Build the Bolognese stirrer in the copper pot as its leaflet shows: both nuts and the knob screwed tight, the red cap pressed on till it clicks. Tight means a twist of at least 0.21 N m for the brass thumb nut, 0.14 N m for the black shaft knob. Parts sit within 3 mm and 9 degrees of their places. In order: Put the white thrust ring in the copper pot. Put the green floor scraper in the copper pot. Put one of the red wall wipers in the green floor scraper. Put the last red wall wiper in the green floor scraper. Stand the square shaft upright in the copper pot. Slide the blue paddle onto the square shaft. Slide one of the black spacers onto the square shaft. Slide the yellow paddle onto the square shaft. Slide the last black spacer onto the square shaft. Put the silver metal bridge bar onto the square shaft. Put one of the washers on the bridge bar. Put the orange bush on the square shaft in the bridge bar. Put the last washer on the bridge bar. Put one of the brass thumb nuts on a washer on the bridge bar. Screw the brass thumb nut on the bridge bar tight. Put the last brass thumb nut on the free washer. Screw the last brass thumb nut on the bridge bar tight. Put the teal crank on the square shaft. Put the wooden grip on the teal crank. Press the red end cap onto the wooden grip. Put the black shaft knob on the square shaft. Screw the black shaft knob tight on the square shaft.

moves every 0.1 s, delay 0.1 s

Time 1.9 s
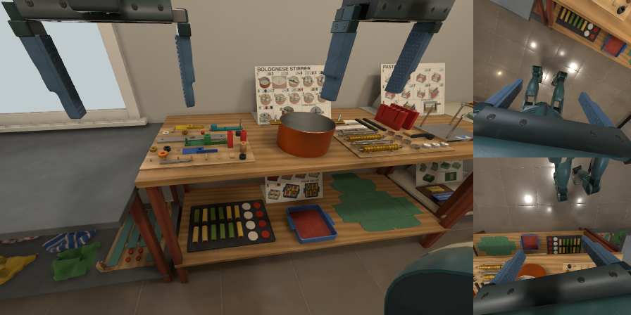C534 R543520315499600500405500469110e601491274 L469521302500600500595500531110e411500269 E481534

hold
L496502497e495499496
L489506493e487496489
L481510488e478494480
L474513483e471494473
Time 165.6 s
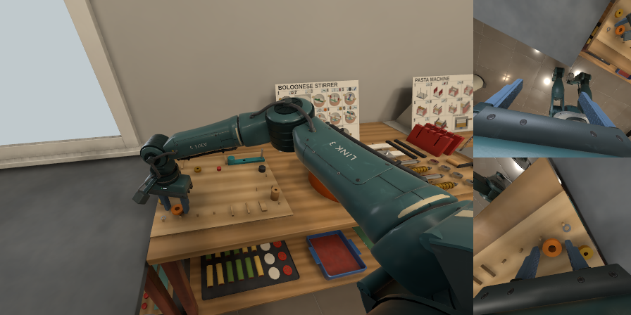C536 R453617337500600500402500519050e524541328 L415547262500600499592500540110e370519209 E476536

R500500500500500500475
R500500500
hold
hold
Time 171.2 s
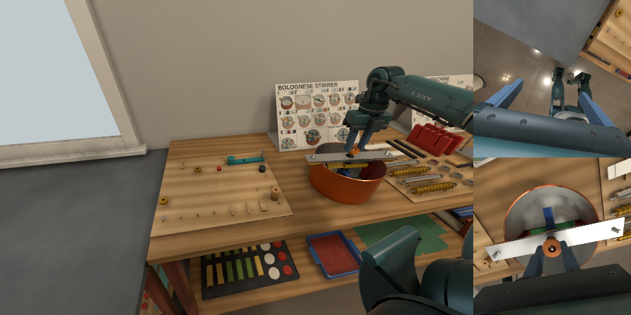C536 R595586373500600500600500508032e611537300 L415547262500600499592500540110e370519209 E476536

hold
R500506500
R499512501
R499513501
R499510500
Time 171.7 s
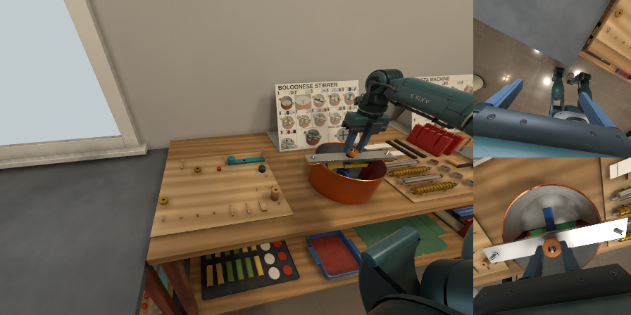C536 R594588373500600500600500508032e611537300 L415547262500600499592500540110e370519209 E476536

R500506500
hold
hold
hold
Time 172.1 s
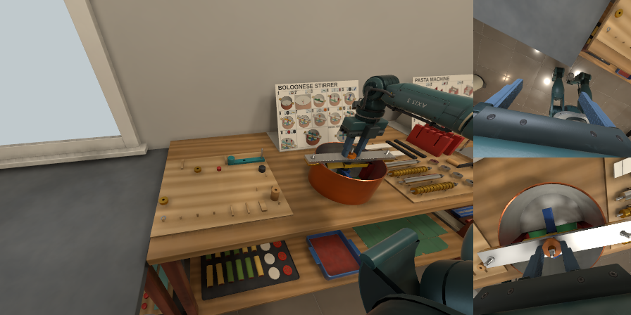C536 R594591373500600500600500508032e611538300 L415547262500600499592500540110e370519209 E476536

R500500500500500500514
R500500500500500500513
hold
hold
hold
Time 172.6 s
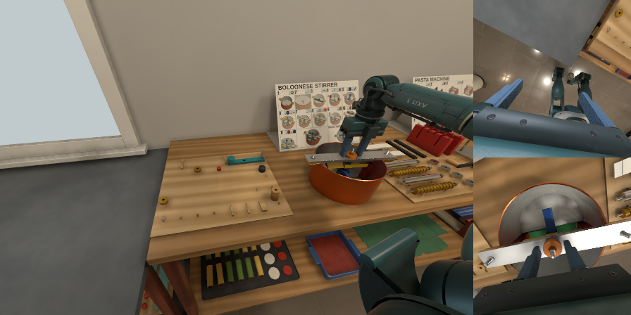C536 R594591373500600500600500508045e611538300 L415547262500600499592500540110e370519209 E476536

hold
R500491500
R498480499
R491472497
R480472495500499500500
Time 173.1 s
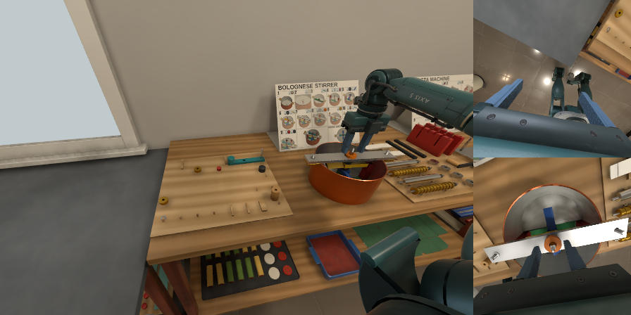C536 R594586373500600500600500508045e611537300 L415547262500600499592500540110e370519209 E476536

R463482490500498499500e497491502
R447494486500496499485e496491503
R440503484500495500500
R439507483500495500500
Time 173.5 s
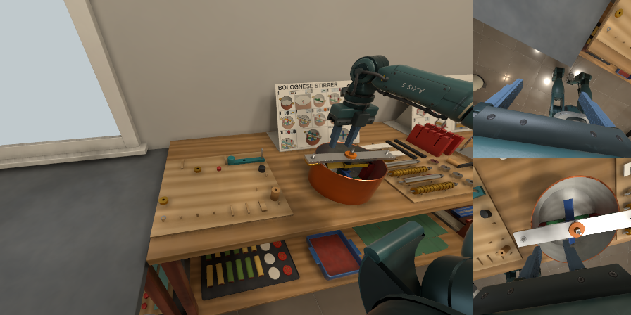C536 R576580368501600500599499512037e610534301 L415547262500600499592500540110e370519209 E476536

R439509483500495500500
R438509483500494501500
R438510484500493501500e478487519
R439511484499493500500e474486521
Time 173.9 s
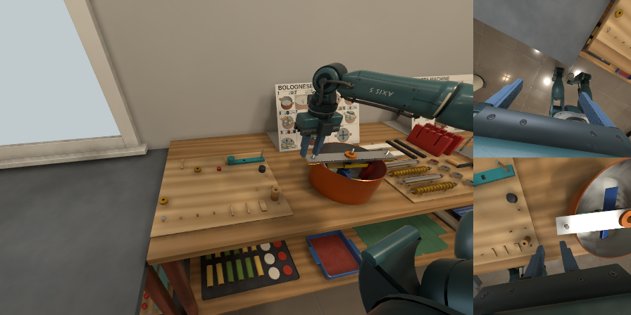C536 R550583361500600500598500520030e604531307 L415547262500600499592500540110e370519209 E476536

R439512484500493500500e469487523
R439513483500493501500e466489523
R439513483500492501500
R439513484500492501500
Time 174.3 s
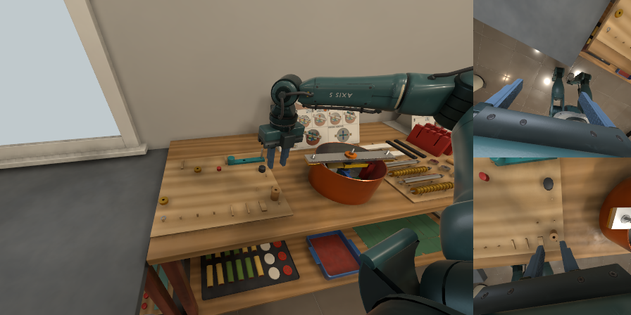C536 R525588354501600500595499530030e592525316 L415548262500600499592500540110e370519209 E476536

R439513484500492500500
R440513485500493500500
R439514485500493501500e447499516
R439515484500493501500e446500512
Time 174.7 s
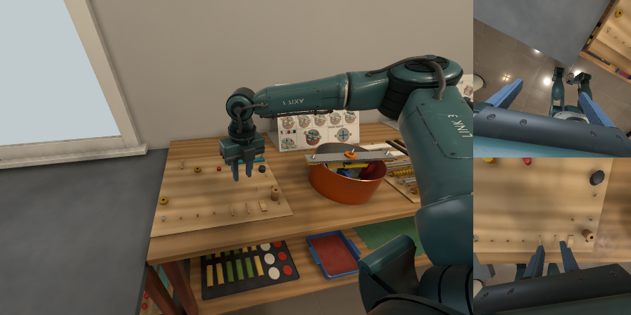C536 R499594348501600500591499541030e572524326 L415548262500600499592500540110e370519209 E476536

R440515484500493501500e443504509
R440514484501493501500e444507505
R440515484501494501500e443509501
R442515485501495500500
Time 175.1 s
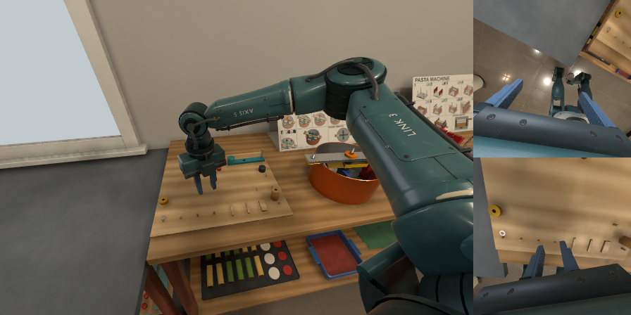C536 R473600340500600500587500550030e548525330 L415547262500600499592500540110e370519209 E476536

R447514486500496500500
R453513488500496501500
R461511490500497501500
R468510492501498501500
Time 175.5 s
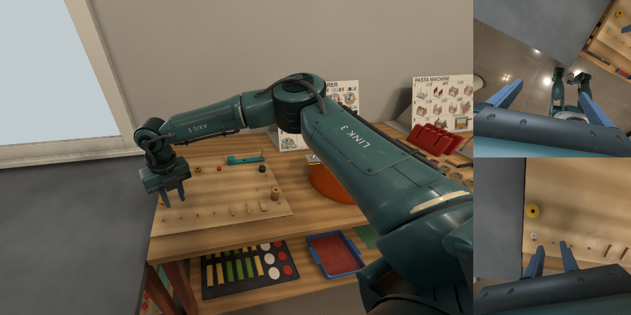C536 R452606335500600499584500555030e526530328 L415547262500600499592500540110e370519209 E476536

R477508495
R484506497
R492504499500499500500
hold
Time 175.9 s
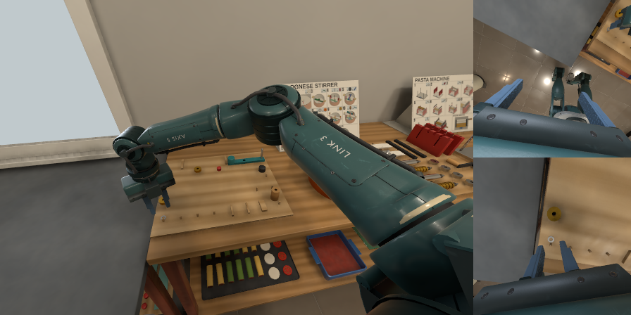C536 R443610332500600500583500556030e516534324 L415547262500600499592500540110e370519209 E476536

R500500500
hold
R500501500
R501507500
R501514499
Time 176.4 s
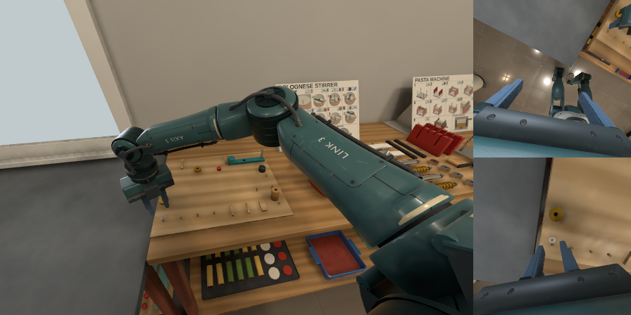C536 R443610332500600500582500557030e515535324 L415547262500600499592500540110e370519209 E476536

R501519499
R500522499
R500518500
R500513500
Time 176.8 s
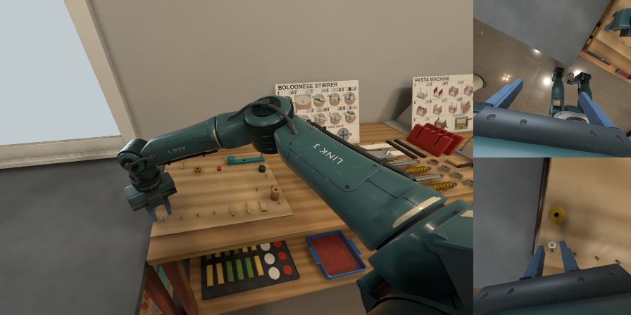C536 R443618332500600500582500557030e514539324 L415547262500600499592500540110e370519209 E476536

R500506500
hold
hold
R500502500500500500477
hold
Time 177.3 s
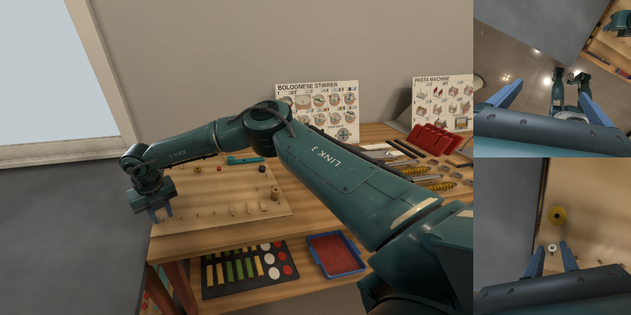C536 R443620332500600500582500557030e514541324 L415547262500600499592500540110e370519209 E476536

R501502500
hold
hold
hold
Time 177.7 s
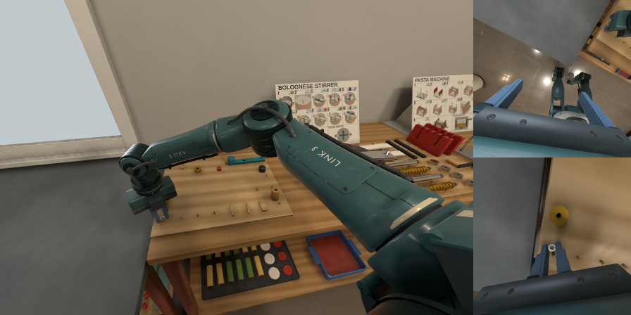C536 R442620332499600500582501557014e514541324 L415547262500600499592500540110e370519209 E476536

hold
hold
R505493502
R509484503500501499500
R519475505500502500500
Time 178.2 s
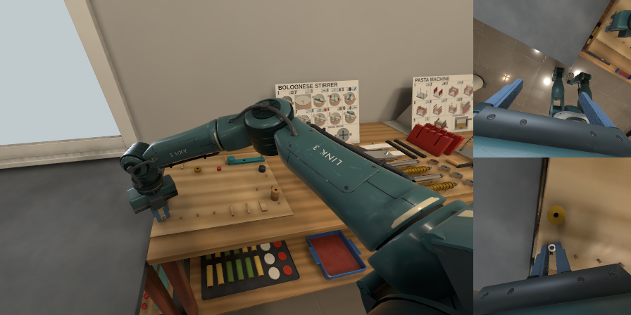C536 R444618332500600500582501557014e515540324 L415547262500600499592500540110e370519209 E476536

R533473508500502499500
R544473510500503500500
R553476512500504500500e552476510
R558478513499504500500
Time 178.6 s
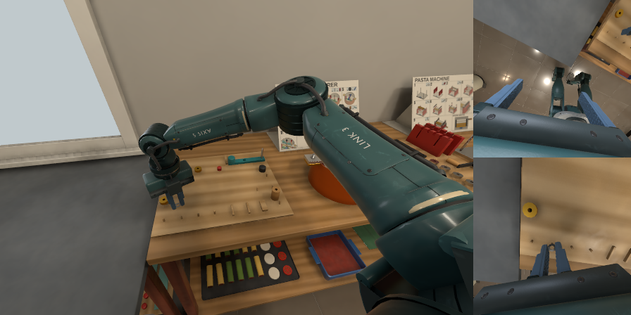C536 R458607335499600501585500553014e528532328 L415547262500600499592500540110e370519209 E476536

R560480513499504499500
R561483513499505499500
R561485513499505499500
R562485514499505500500
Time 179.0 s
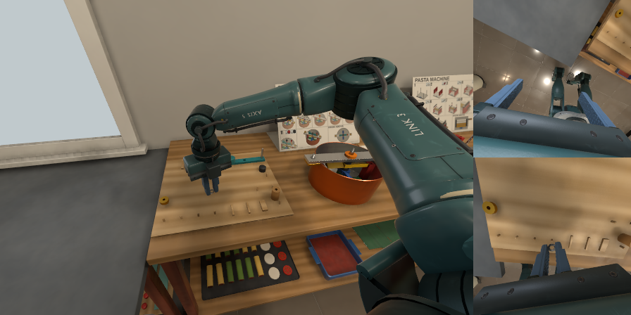C536 R483599341500600500588500547014e552525330 L415547262500600499592500540110e370519209 E476536

R562486514500506500500
R562487514500506499500e555498482
R562488513500506499500e550500479
R562489513499506499500
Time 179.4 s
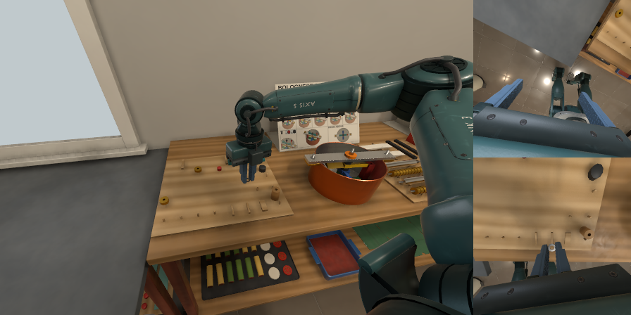C536 R509594347500600500592500540014e577524324 L415548262500600499592500540110e370519209 E476536

R562490514499506500500
R562490515500506500500
R562490514500506499500
R562490514500506499500
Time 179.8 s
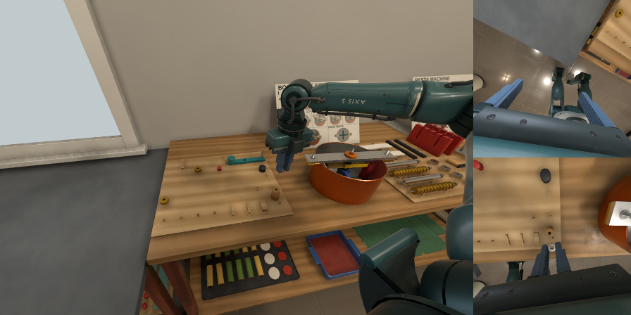C536 R535589353499600500595501532014e597528313 L415547262500600499592500540110e370519209 E476536

R562491514500506500500
R562492515500506500500
R562492515499506499500
R562493515499506499500
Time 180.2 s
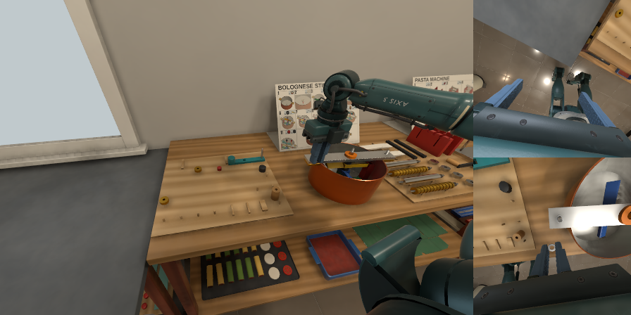C536 R562585359499600500597501523014e609535302 L415547262500600499592500540110e370519209 E476536

R562493515500506499500
R563494515501505499500
R562494515500505500500
R562495515500505500500
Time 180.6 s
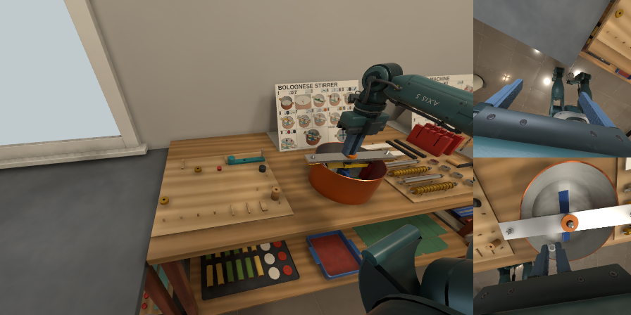C536 R588582364499600500599501515014e614539295 L415547262500600499592500540110e370519209 E476536

R561496515500504499500
R556498513500503499500e496494504
R549499512501503499500e495492506
R541500511e494492509
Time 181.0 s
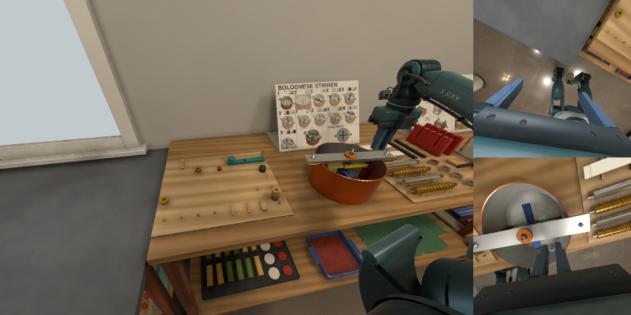C536 R613581370499600499600501510014e614539295 L415548262500600499592500540110e370520209 E476536

R534502509501502499500e493494510
R524505507e494495509
R515506505
R507504503
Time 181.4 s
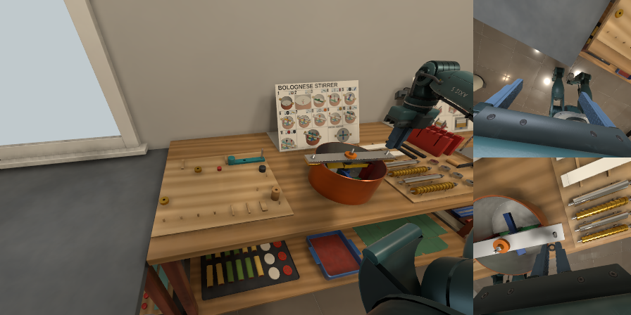C536 R626583373500600500600500507014e612537299 L415548262500600499592500540110e370520209 E476536

hold
hold
hold
R501503506
R502507510
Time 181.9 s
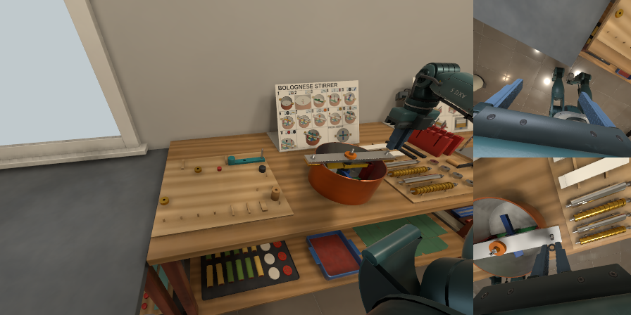C536 R627584373500600500600500507014e611537300 L415548262500600499592500540110e370519209 E476536

R501510508
R501509502
R500508500
R500507500
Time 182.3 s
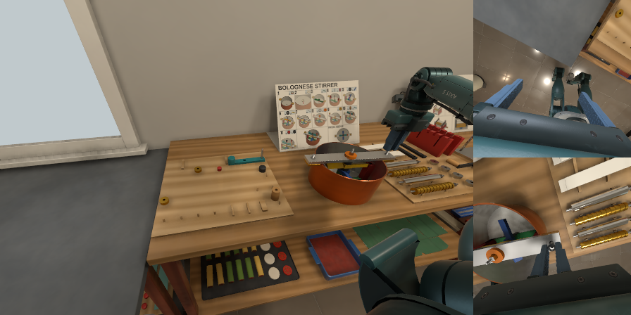C537 R627587376500600500600500507014e609536303 L415548262500600499592500540110e370519209 E476536

R500505500
R500502500
hold
hold
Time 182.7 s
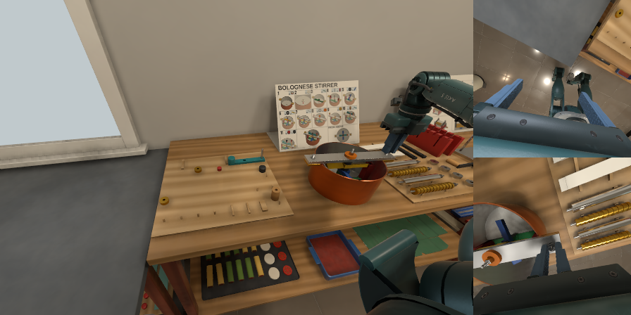C536 R627589376500600500600500507014e609537302 L415548262500600499592500540110e370519209 E476536

R500505500
R500509500
R500508500
R500503500
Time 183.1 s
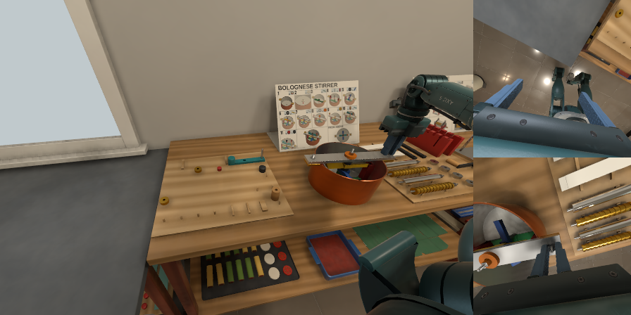C536 R627592376500600500600500507014e609537302 L415548262500600499592500540110e370519209 E476536

hold
hold
R500501500500500500514
R500501500500500500511
hold
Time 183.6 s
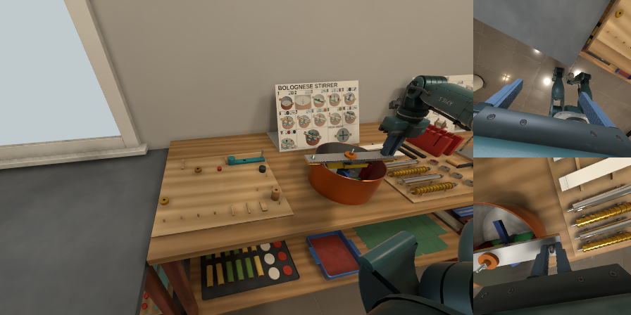C536 R627592376500600500600500507019e609538302 L415548262500600499592500540110e370520209 E476536

hold
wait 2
R501491500
R498480499
R485474498500497500500
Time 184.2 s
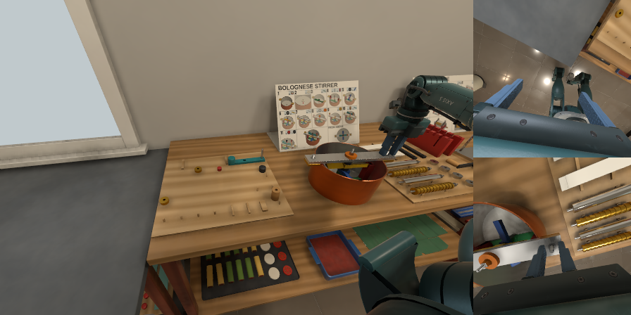C536 R627591375500600500600500507025e609537302 L415548262500600499592500540110e370519209 E476536

R470475495499493500517
R454482493499489500500
R443489491500487500500
R437496490500485500500
